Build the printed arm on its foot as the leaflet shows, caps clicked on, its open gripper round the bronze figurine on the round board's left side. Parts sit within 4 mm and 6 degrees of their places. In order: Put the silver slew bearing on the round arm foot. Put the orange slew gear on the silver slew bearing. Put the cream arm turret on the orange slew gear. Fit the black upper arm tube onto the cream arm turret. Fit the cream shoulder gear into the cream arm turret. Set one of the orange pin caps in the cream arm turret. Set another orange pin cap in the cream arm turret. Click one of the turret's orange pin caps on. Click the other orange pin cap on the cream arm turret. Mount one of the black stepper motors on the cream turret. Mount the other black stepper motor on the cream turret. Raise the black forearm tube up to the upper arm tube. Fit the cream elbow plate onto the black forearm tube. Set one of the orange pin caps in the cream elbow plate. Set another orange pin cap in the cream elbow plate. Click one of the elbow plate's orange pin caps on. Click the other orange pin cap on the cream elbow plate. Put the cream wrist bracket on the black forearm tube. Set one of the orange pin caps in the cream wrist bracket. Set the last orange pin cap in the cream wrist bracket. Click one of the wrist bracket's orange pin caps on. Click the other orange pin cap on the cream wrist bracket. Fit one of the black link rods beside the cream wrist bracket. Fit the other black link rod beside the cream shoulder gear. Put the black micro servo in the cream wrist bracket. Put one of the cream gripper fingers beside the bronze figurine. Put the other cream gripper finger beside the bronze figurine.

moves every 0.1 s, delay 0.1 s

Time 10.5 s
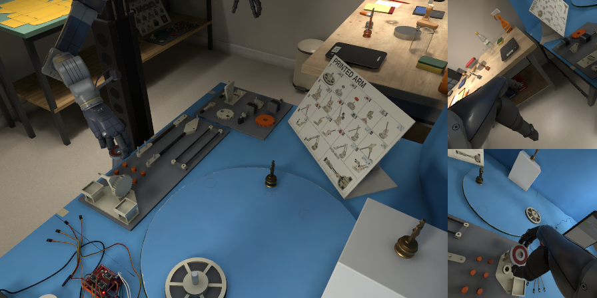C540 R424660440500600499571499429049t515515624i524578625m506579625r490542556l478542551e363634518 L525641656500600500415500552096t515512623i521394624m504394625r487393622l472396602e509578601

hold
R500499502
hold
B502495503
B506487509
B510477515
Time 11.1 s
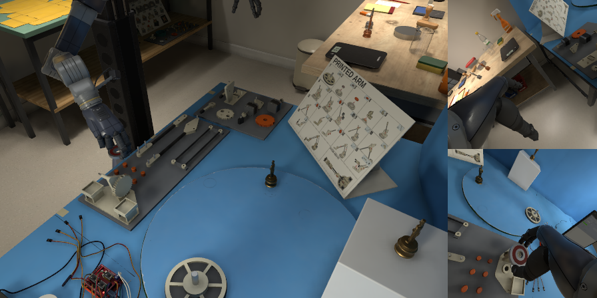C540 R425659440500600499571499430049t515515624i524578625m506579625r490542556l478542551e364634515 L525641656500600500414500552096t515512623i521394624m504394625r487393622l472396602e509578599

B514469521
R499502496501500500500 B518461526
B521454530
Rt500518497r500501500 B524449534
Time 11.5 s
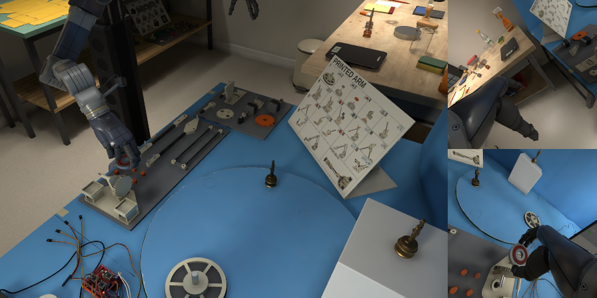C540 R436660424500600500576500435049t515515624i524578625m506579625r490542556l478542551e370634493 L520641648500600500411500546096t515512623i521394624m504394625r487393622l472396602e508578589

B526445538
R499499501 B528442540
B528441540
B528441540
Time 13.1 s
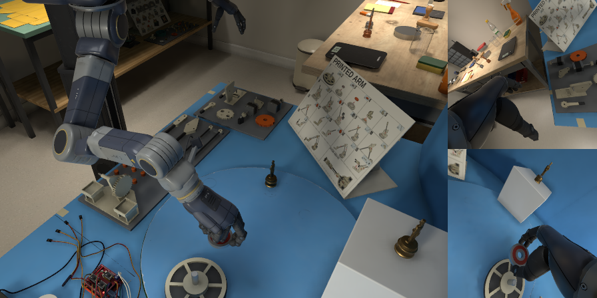C540 R496660368500600500593500463049t514515624i524578625m506579625r490543556l478542551e410634415 L505641606500600500401500515096t515512623i521394624m504394625r487393622l472396602e512578549

hold
hold
hold
hold
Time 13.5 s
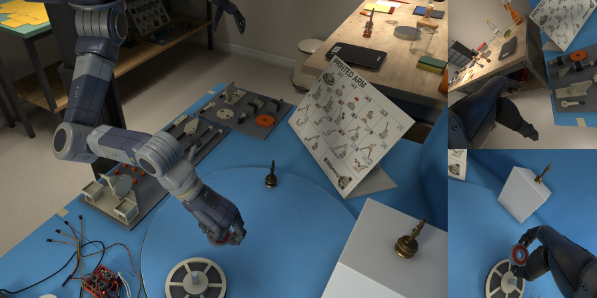C540 R496660367500600500593500463049t514515624i524578625m506579625r490543556l478542551e410634415 L505641606500600500401500515096t515512623i521394624m504394625r487393622l472396602e512578548

hold
R495502499500501500500
R491508495500503500500
R485514490499506500500
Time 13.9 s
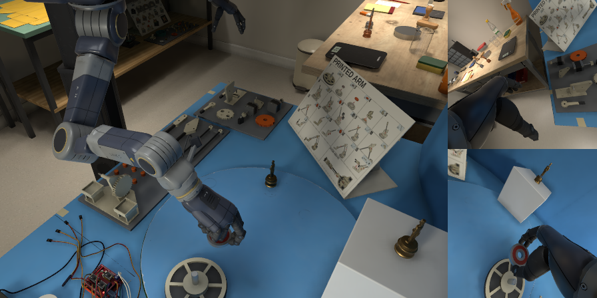C540 R495661367500600500592500462049t514515624i524578625m506579625r490543556l478542551e409635416 L505641606500600500401500515096t515512623i521394624m504394625r487393622l472396602e512578548

R479519486499507499500e497513516
R476524484499508499500e503518522
R477526485499508500500e508519523
R482524489499506500500e509515519
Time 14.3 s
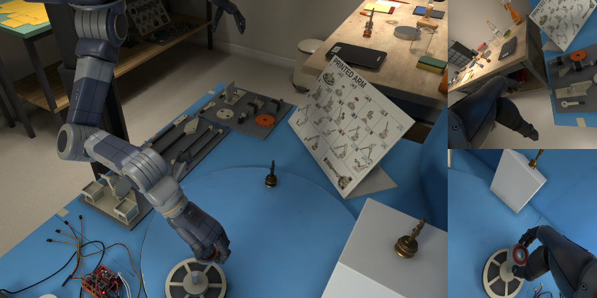C540 R486671360501600499587499451049t514515624i524578625m506579625r490543556l478542551e410642425 L505641606500600500401500515096t515512623i521394624m504394625r487393622l472396602e512578548

R488520493499504500500t502518497e509511515
R494512497e508507510
R497507500e506504505
hold
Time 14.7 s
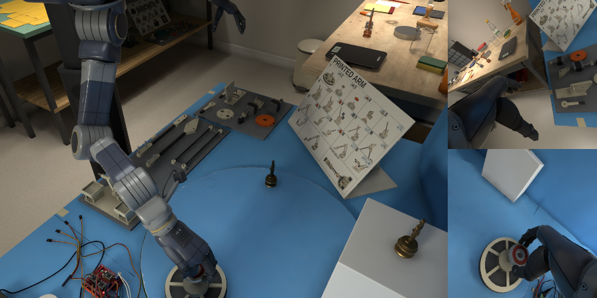C540 R482679357501600498585498447049t515514624i524578625m506579625r490543556l478542551e413645430 L505641606500600500401500515096t515512623i521394624m504394625r487393622l472396602e512578548

hold
hold
R499502501499501501500
R499505501
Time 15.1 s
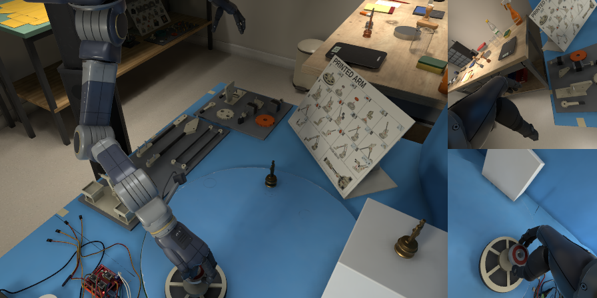C540 R482679357500600498585499447049t515514624i524578625m506579625r490543556l478542551e413646430 L505641606500600500401500515096t515512623i521394624m504394625r487393622l472396602e512578548

R499505502
R499503501
R499502501
R499503501
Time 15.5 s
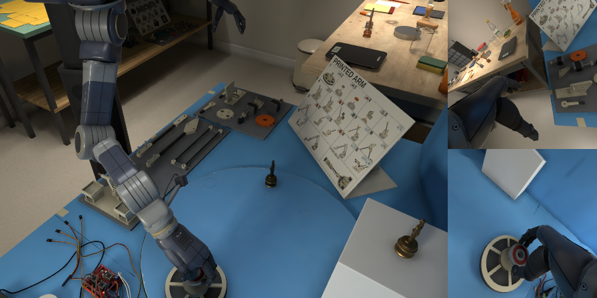C540 R482681357500600497585499447049t515514624i524578625m506579625r490543556l478542551e414646431 L505641606500600500401500515096t515512623i521394624m504394625r487393622l472396602e512578548

R499506501
R499508501
hold
hold
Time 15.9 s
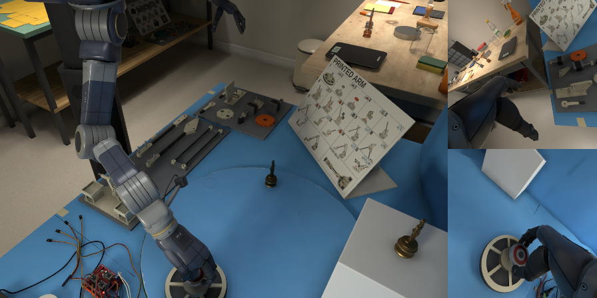C540 R482684357500600498585499447049t515514624i524578625m506579625r490543556l478542551e414646432 L505641606500600500401500515096t515512623i521394624m504394625r487393622l472396602e512578548

hold
hold
R499500500
R499503500499500500500
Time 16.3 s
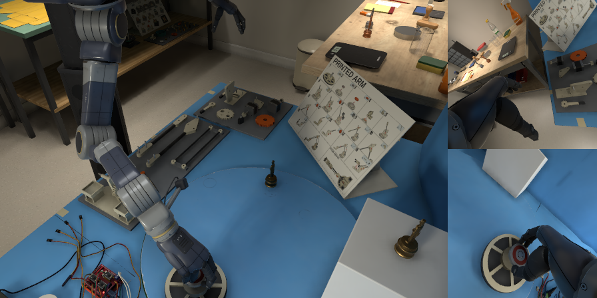C540 R482684357500600497585499447049t516514624i524578625m506578625r490543556l478542551e414646432 L505641606500600500401500515096t515512623i521394624m504394625r487393622l472396602e512578548

R499506500498500500500
R499508500
R500508500498500501500
R500508500
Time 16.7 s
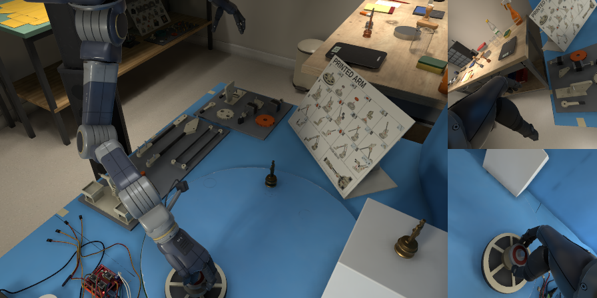C540 R482687357499600496585498447049t516514624i524578625m506578625r490543556l478542551e414647434 L505641606500600500401500515096t515512623i521394624m504394625r487393622l472396602e512578548

R500508500498501500500
R500508500498501500500
R499507500498500500500t499519497m501492498
R499504500
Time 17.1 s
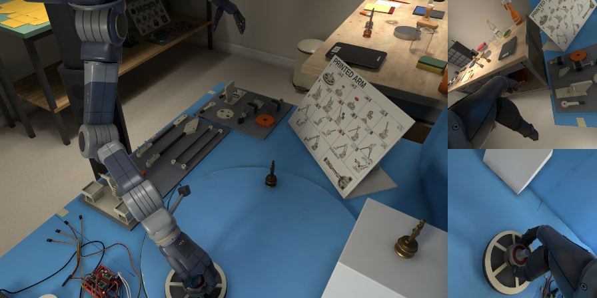C540 R482691357498600492584497446049t516514624i524577625m506578625r490543556l478542551e415648435 L505641606500600500401500515096t515512623i521394624m504394625r487393622l472396602e512578548

R499503499
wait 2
Rt499510499i499496499m500496499
Rt500501500i500500501m500500501
Rt500499500i500502500m500502500
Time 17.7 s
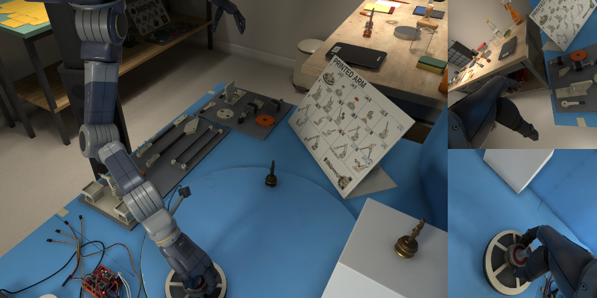C540 R482691357498600492584497446050t516512624i524578625m507578625r490543556l478542551e415648435 L505641606500600500401500515096t515512623i521394624m504394625r487393622l472396602e512578548

Rt500498500i500503500m500503500
Rt500497500i500504500m500504500
Rt499495500i500507500m500506500r500499502l500499501
R500500501r500500504l501498505
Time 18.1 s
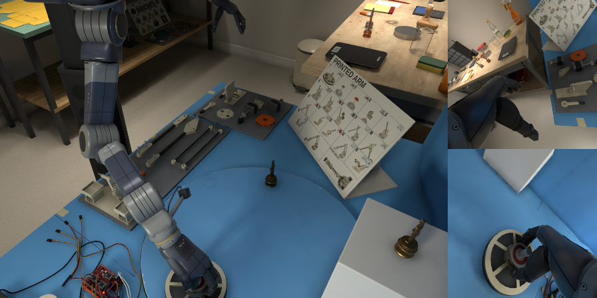C540 R482692357498600492584497446059t516508624i524582626m507583625r490543556l478542551e415648435 L505641606500600500401500515096t515512623i521394624m504394625r487393622l472396602e512578548

Rr500499505l500498503
Rt499500500m499501500r500499503l501498506
Rt500501500r500497504
R499498501r500498504l501499504
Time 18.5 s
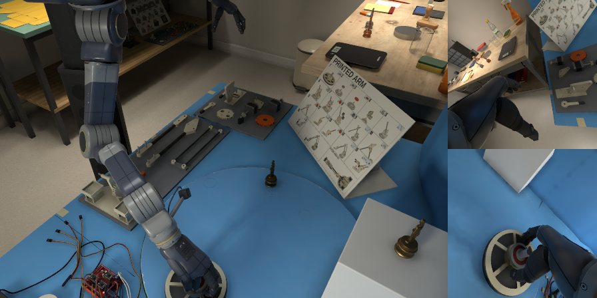C540 R482692357498600492584497446064t515507624i524586625m506585625r490541561l479539557e415648435 L505641606500600500401500515096t515512623i521394624m504394625r487393622l472396602e512578548

R499495501t500501500r500499504
R499489501
R500481501r500500502l500500501
R500478501
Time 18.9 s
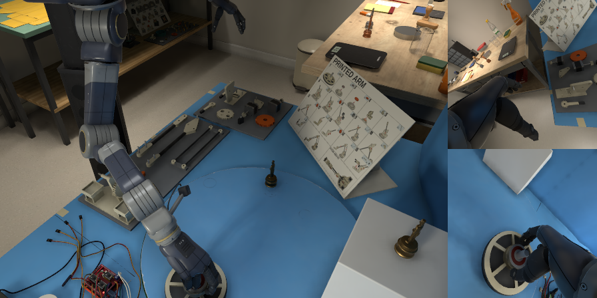C540 R482687357498600492584497446063t515507624i524586625m506585625r490540565l479539559e415648435 L505641606500600500401500515096t515512623i521394624m504394625r487393622l472396602e512578548

R499481501
R499487502
hold
hold
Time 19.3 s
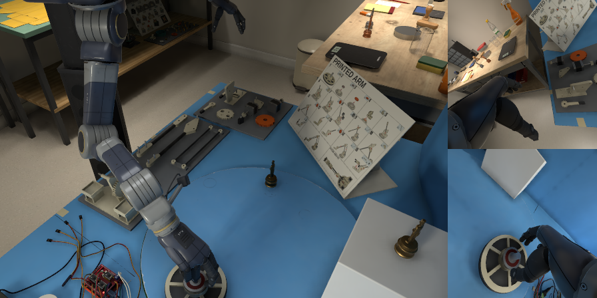C540 R482682357498600492584497446063t515507624i524586625m506585625r490540566l479539560e414648434 L505641606500600500401500515096t515512623i521394624m504394625r487393622l472396602e512578548

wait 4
R499500501
hold
hold
hold
R501499507500499500500t500492500i500508500m500509500
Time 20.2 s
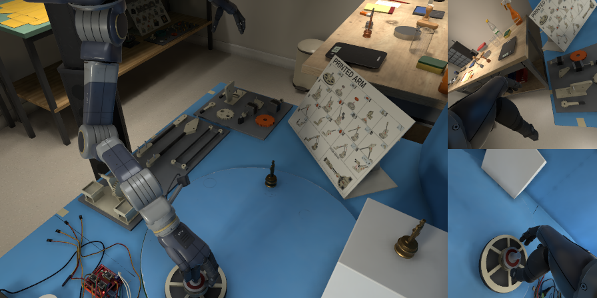C540 R482682357498600492584497446063t515507624i524586625m506585625r490540566l479539560e414648434 L505641606500600500401500515096t515512623i521394624m504394625r487393622l472396602e512578548

R503499514500498500500t500491500i500510500m500510500
R506499524500496500500e508508518
R509499534501494500500e510510525
R511500544501492500500e506510528
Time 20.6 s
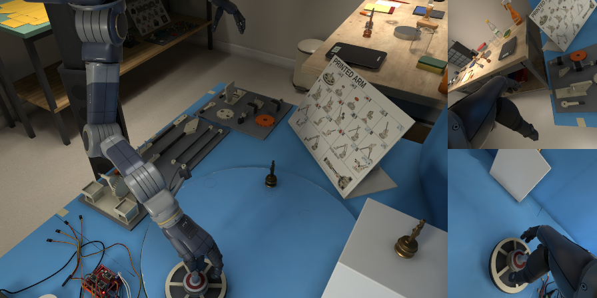C540 R486682370499600493588498453082t515499624i524596625m506595625r490540566l479539560e417651441 L505641606500600500401500515096t515512623i521394624m504394625r487393622l472396602e512578548

R512500549500491500500e504510531
R513500551500491500500e508509534
R513500551501491501500e508506534
R513500551501491501500
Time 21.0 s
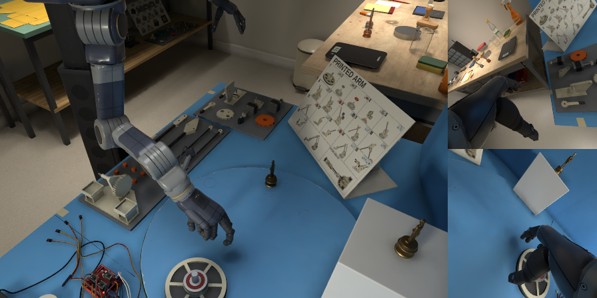C540 R492682392499600493594498465082t515498624i524596625m506595625r490540566l479539560e420655457 L505641606500600500401500515096t515512623i521394624m504394625r487393622l472396602e512578548

R513501551501491500500
R514501552501491500500
R514500552501491500500
R513500551501491500500
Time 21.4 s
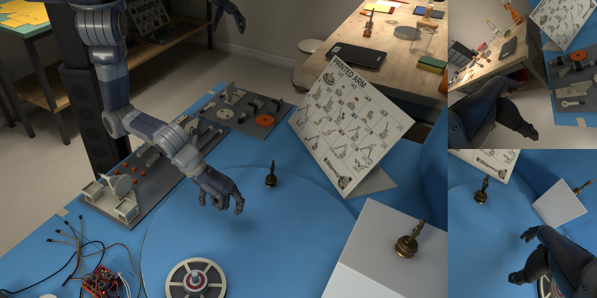C540 R498683412500600494597499477082t515498624i524596625m506595625r490540566l479539560e421655472 L505641606500600500401500515096t515512623i521394624m504394625r487393622l472396602e512578548

R513500551501491501500
R514500551501491501500
R514500551502491500500e496496520
R514501551502491500500e496496518
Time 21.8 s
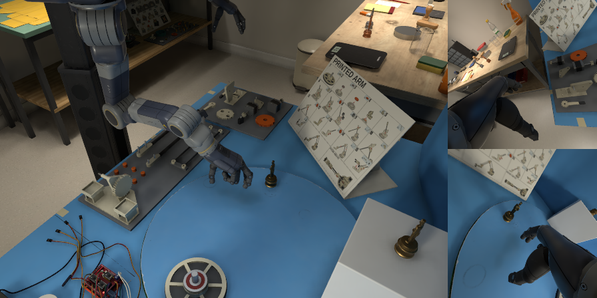C540 R504683435500600495600500491082t515498624i524596625m506595625r490540566l479539560e419653482 L505641606500600500401500515096t515512623i521394624m504394625r487393622l472396602e512578548

R514500550501491500500
R515500550501491500500
R516500550501491500500
R518500549501491500500e499504484
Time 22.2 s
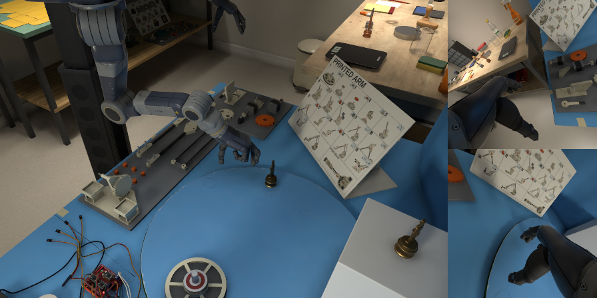C540 R513683461500600496600500506082t515498624i524596625m506595625r490540566l479539560e417653483 L505641606500600500401500515096t515512623i521394624m504394625r487393622l472396602e512578548

R519500547501491499500
R516500540501492499500
R511501533501493500500e513504428
R509502529501494501500e524498422
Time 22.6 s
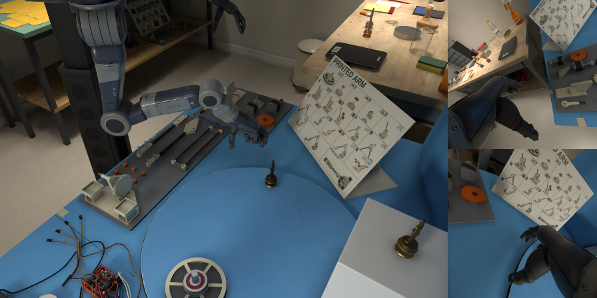C540 R519684478500600496598501518082t515498624i524596625m506595625r490540566l479539560e420655463 L505641606500600500401500515096t515512623i521394624m504394625r487393622l472396602e512578548

R513501534501494500500e538490436
R518499543502492499500e549487457
R519499549502491500500e553486477
R519499550501491500500e553485492
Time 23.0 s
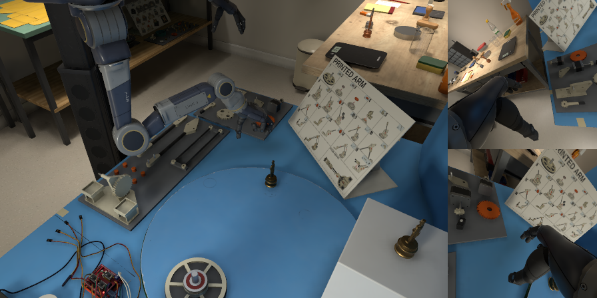C540 R526684494500600498596501528082t515498624i524596625m506595625r490540566l479539560e440650442 L505641606500600500401500515096t515512623i521394624m504394625r487393622l472396602e512578548

R520499550501491499500e550484502
R520499549502491499500e547483509
R518501547502491500500
R516503543502492500500
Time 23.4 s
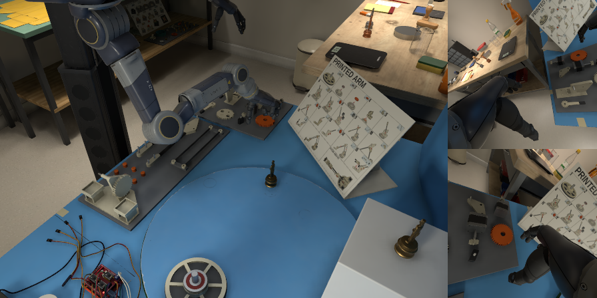C540 R536685519499600499590501543082t515498624i524596625m506595625r490540566l479539560e461642446 L505641606500600500401500515096t515512623i521394624m504394625r487393622l472396602e512578548

R513505535501493499500
R510508525501495499500
R506508514
R502508505501499500500
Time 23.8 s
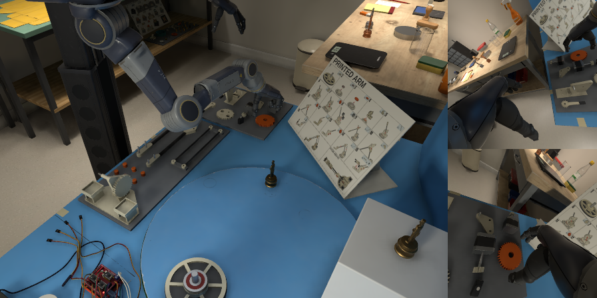C540 R540688528500600499588501548082t515498624i524596625m506595625r490540566l479539560e470638453 L505641606500600500401500515096t515512623i521394624m504394625r487393622l472396602e512578548

R500505500
hold
hold
hold
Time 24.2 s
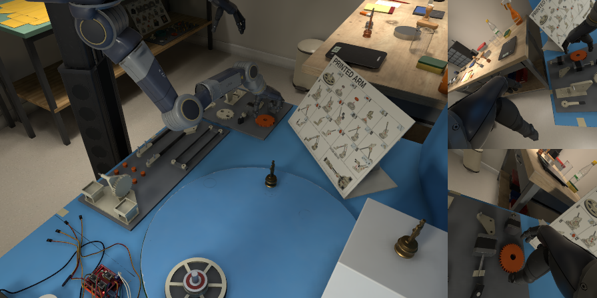C540 R540690528500600500587500549082t515498624i524596625m506595625r490540566l479539560e470639453 L505641606500600500401500515096t515512623i521394624m504394625r487393622l472396602e512578548

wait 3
R499499499
hold
hold
R498503499
R498507499
R498512500
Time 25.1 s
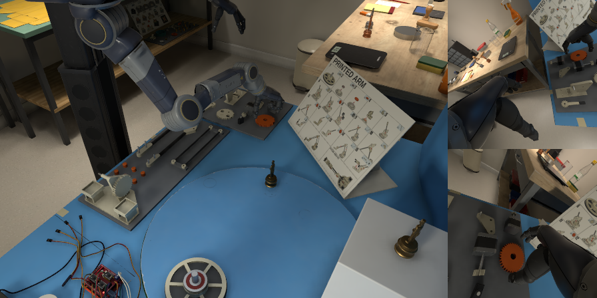C540 R540691528499600500587500548082t515498624i524596625m506595625r490540566l479539560e469639453 L505641606500600500401500515096t515512623i521394624m504394625r487393622l472396602e512578548

R498515500500500499500
R499514500
R499511500
R499507499
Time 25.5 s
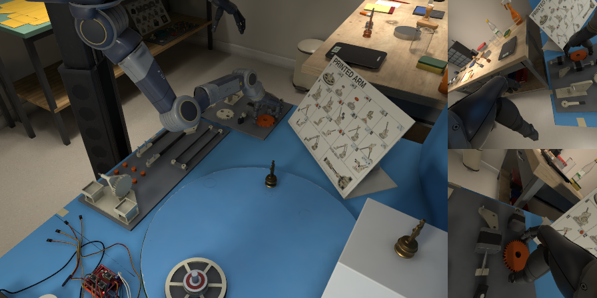C540 R540698528500600500587500548082t515498624i524596625m506595625r490540566l479539560e468640454 L505641606500600500401500515096t515512623i521394624m504394625r487393622l472396602e512578548

R499504499
R499502499
hold
Rm500501501
hold
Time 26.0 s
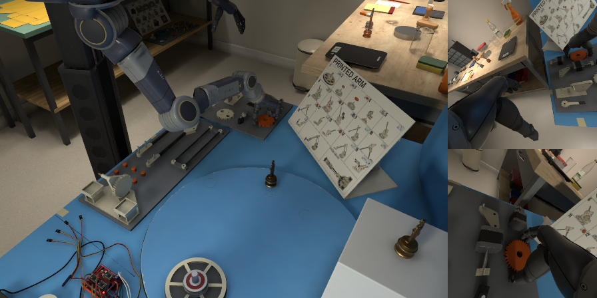C540 R540698528501600500587499549081t515499624i524595625m506595625r490540566l479539560e467640454 L505641606500600500401500515096t515512623i521394624m504394625r487393622l472396602e512578548

Rt500505500i500496500m500495501
Rt500506500i500495500
Rt500506500i500495500m500495500
Rt500506500i500495500m500495500
Rt500506500i500495500
Rt500501500i500499500m500495500
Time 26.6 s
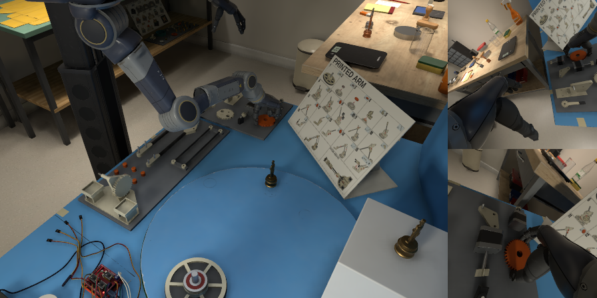C540 R540698528501600500587499549072t515504624i524589625m506593625r490540566l479539560e467640454 L505641606500600500401500515096t515512623i521394624m504394625r487393622l472396602e512578548

Rt500505500i499498500m500498500
Rt500511500i499495500m500495500r500501498l500501498
Rt501518500i499491501m500492500r500500497l501500497
Rt501520500i499490501m500491500
Rt501520499i499489500m500491500r500500497l501500497
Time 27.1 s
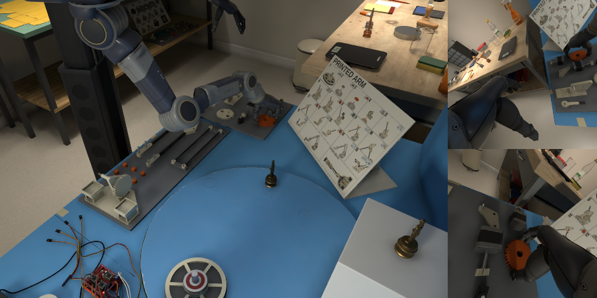C540 R540698528501600500587499548069t515506624i524590625m506590625r490540564l479539558e468640454 L505641606500600500401500515096t515512623i521394624m504394625r487393622l472396602e512578548

R499500500i499488500m500493500r500500497
R499497500l500500498e504497498
R498491499r500500497l500500498
R498484497500501500500
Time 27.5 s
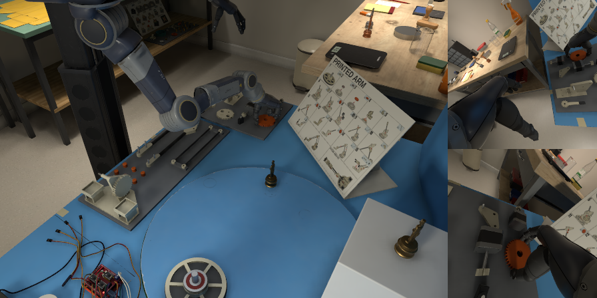C540 R540697528500600500587500548067t515507625i524589626m506590625r490540561l479539555e468640453 L505641606500600500401500515096t515512623i521394624m504394625r487393622l472396602e512578548

R497480490500503500500r500501497l500501498
R494480482500505500500
R490483472500509500500
R486487463500512500500r499501498l500501498
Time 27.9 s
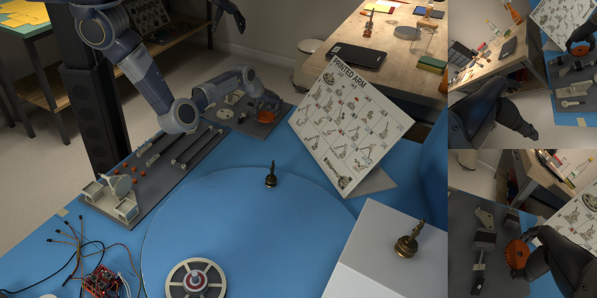C540 R538689523500600500590500543067t515507625i524589626m506590625r491541558l479540553e463642449 L505641606500600500401500515096t515512623i521394624m504394625r487393622l472396602e512578548

R484490455500514500500e466514484
R483492451500515500500
R483493450499515500500r500502499l500501499
R482494450499515501500
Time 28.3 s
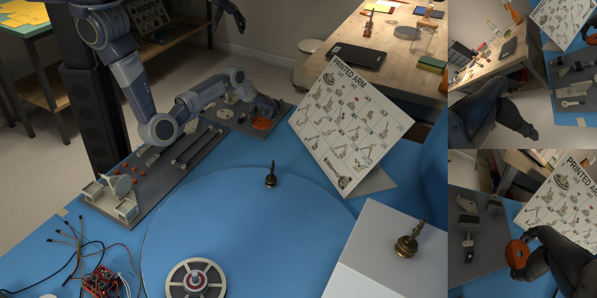C540 R531685500501600500598499519067t515507625i524589626m506590625r490542556l478541551e445649445 L505641606500600500401500515096t515512623i521394624m504394625r487393622l472396602e512578548

R482494449499516501500
R482494449499516500500e458510517
R482494450499515500500
R482494450500515501500
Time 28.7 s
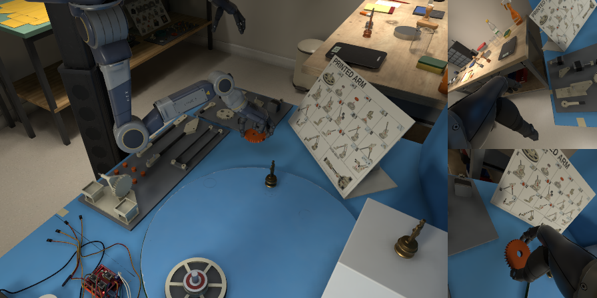C540 R524682480501600500600499498067t515507625i524589626m506590625r490543556l478542550e426654454 L505641606500600500401500515096t515512623i521394624m504394625r487393622l472396602e512578548

R482494449500516501500
R482494449499516500500
R482494450499515500500
R482494449499515501500
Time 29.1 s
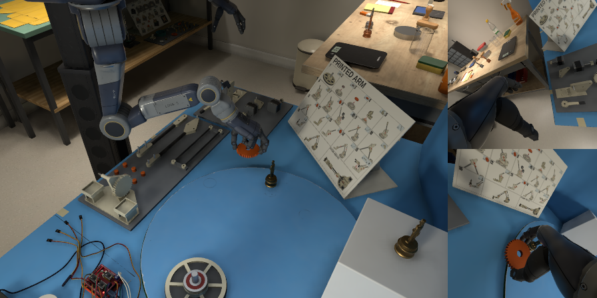C540 R516679458501600501597499474067t515507625i524589626m506590625r490543556l478542550e418654473 L505641606500600500401500515096t515512623i521394624m504394625r487393622l472396602e512578548

R482494449499516501500
R482494449499516500500
R482494450499515500500
R482493449499515500500
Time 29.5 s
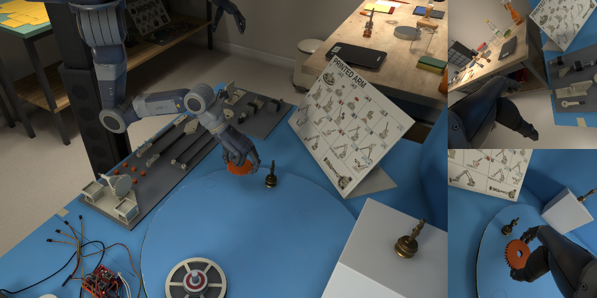C540 R509677436500600500588499452067t515507625i524589626m506590625r490543556l478542550e419654474 L505641606500600500401500515096t515512623i521394624m504394625r487393622l472396602e512578548

R483494449500516500500
R483496450500516500500
R482498450499516500500
R482499450499516500500
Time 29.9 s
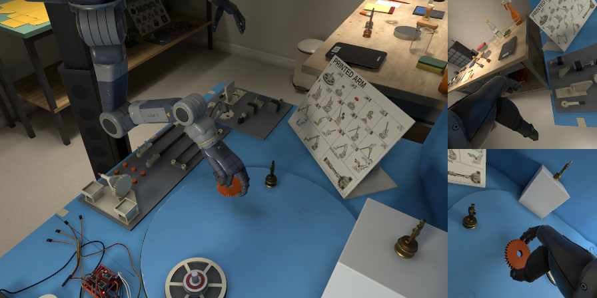C540 R501674413500600499574499433067t515507625i524589626m506590625r490543556l478542550e420655467 L505641606500600500401500515096t515512623i521394624m504394625r487393622l472396602e512578548

R482499450500516500500e501499470
R482499450500515500500
R482499449500515500500
R483499450499516500500t503519499
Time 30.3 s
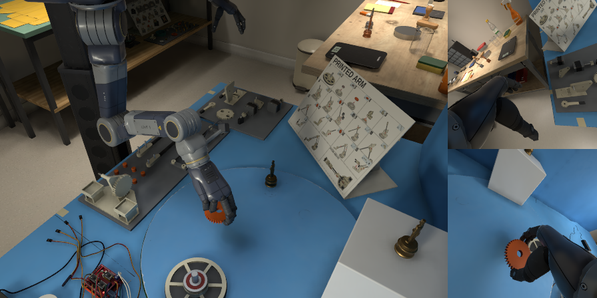C540 R492674388500600500553500415067t515507625i524589626m506590625r490543556l478542550e421654453 L505641606500600500401500515096t515512623i521394624m504394625r487393622l472396602e512578548

R483499450499516500500
R483499451499515500500
R484501456500514500500e500491472
R486504462500512500500e499492477
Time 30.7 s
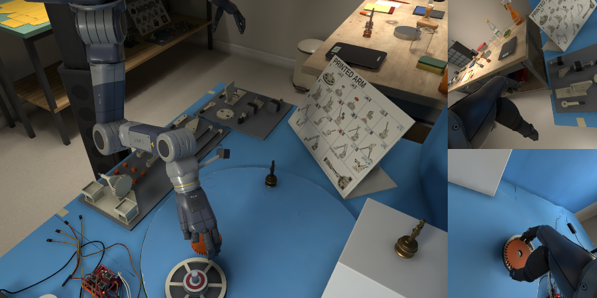C540 R486674369500600499534499406067t516507625i524589626m506589625r490543556l478542550e421651440 L505641606500600500401500515096t515512623i521394624m504394625r487393622l472396602e512578548

R489507472499509500500t500519499e501494485
R494508482499506500500
R497507492499503500500
R498505498
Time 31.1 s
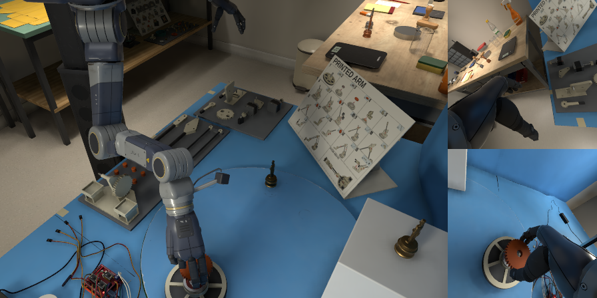C540 R482678357500600499522499403067t515507625i524589626m506589625r490543556l478542550e421649436 L505641606500600500401500515096t515512623i521394624m504394625r487393622l472396602e512578548

hold
R499500501
hold
hold
hold
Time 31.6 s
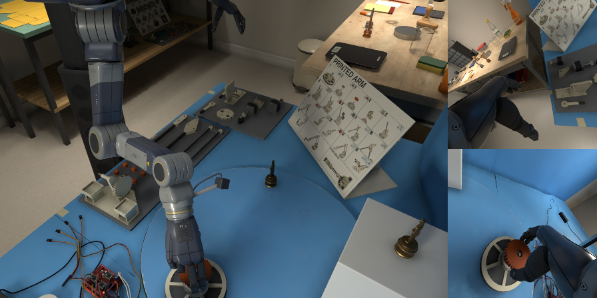C540 R482679357500600499522499403067t515507625i524589626m506589625r490543556l478542550e421649437 L505641606500600500401500515096t515512623i521394624m504394625r487393622l472396602e512578548

hold
R499499502
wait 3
R498501502496500501500
R497503503493500502500
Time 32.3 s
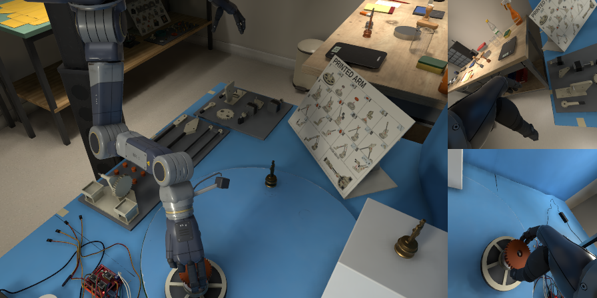C540 R482679357499600498522498403067t515507625i524589626m506589625r490543556l478542550e421650438 L505641606500600500401500515096t515512623i521394624m504394625r487393622l472396602e512578548

R498503503495500501500
R499502501
R499503500499500500500
R499504500
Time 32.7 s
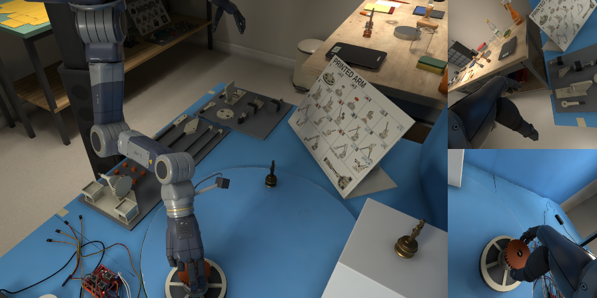C540 R481681358498600492522493403067t515507625i524589626m506589625r490543556l478542550e421651441 L505641606500600500401500515096t515512623i521394624m504394625r487393622l472396602e512578548

R499504501
R499504501
hold
R499501501
